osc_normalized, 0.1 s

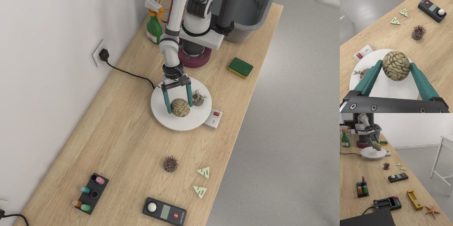R 342 77 134, 36 35 -87, 69 -72 0, 71. Camera 729 202 983, -38 -16 -91, -41 91 1

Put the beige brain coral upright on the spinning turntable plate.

[0.000, 0.000, 0.000, 0.000, 0.000, 0.000, -0.67]
